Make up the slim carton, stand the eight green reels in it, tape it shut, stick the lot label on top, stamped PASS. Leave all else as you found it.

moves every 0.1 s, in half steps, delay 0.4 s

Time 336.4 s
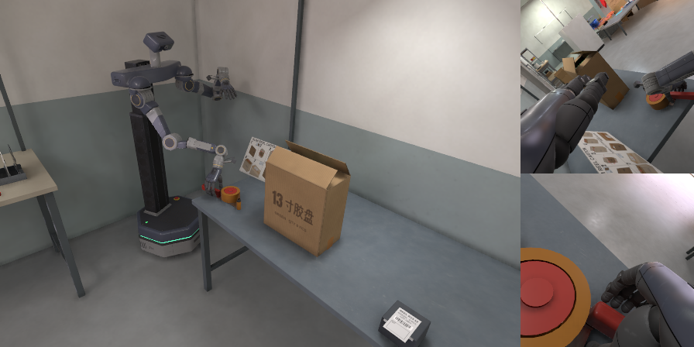C527 R446735650512599493450500413046t515515624i521576625m504577625r488578622l473584609e376676694 L450635765509595470472531591029t555397575i527357596m504347602r482356598l460377586e422645861

Rt500504500i500496500m500495500r500494500l500494500
Rt500504500i500496500m500495500r500494500l500494500
Rt500504500i500496500m500495500r500494500l500495500
Rt500505500i500496500m500495500r500494500l500495500
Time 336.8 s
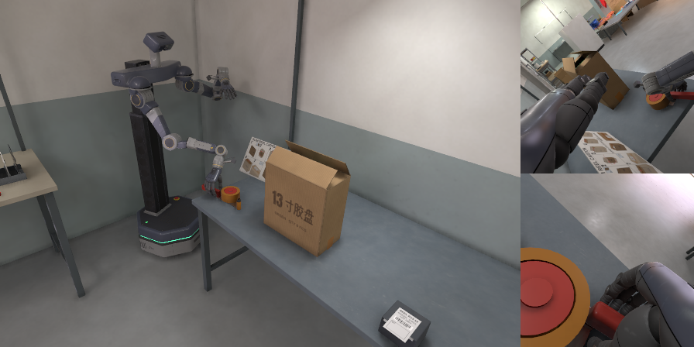C527 R445735650512599493450500413037t515519624i521572625m504572625r488572622l473577609e376676694 L450635765509595470472531591029t555397575i527357596m504347602r482356598l460377586e422645861

Rt500505500i500496500m500495500r500494500l500495500
Rt500505500i500496500m500499500r500494500l500495500
Rt500505500i500496500m500501500r500494499l500496500
Rt500501500i500496500r500499499l500496500
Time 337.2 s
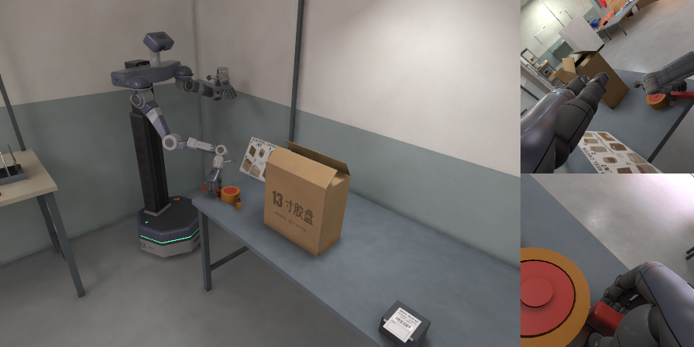C527 R445735650512599493450500413027t515524625i521567625m504565625r488565622l473570609e376676694 L450635765509595470472531591029t555397575i527357596m504347602r482356598l460377586e422645861

Rt500506498i500498499m500498499r500498499l500495500
Rt501518494i500493497m500494498r500497499
Rt503529489i499487495m500491497r500497499
Rt503530488i499485495m500492497r501495498
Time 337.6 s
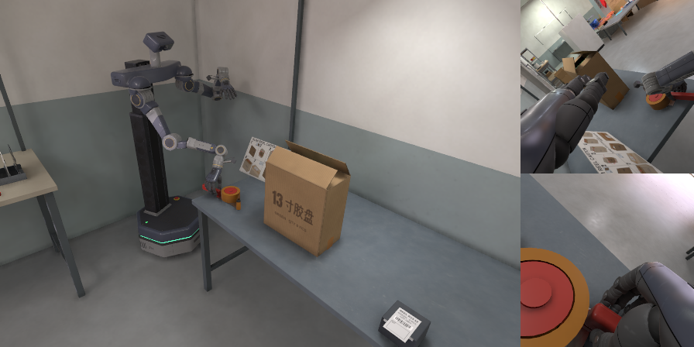C527 R445735650512599493450500413021t515528625i521563625m504564625r488559622l473564609e376676694 L450635765509595470472531591029t555397575i527357596m504347602r482356598l460377586e422645861

hold
Ri500484494
hold
hold
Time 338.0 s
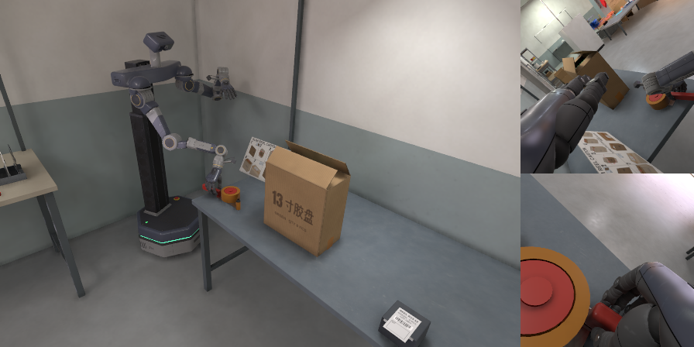C527 R445735650512599493450500413016t516531624i520563625m504561625r487560622l473560609e376676694 L450636765509595470472531591029t555397575i527357596m504347602r482356598l460377586e422645861

hold
hold
R500498500
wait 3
R497494495501494502500
R497488490502484504500
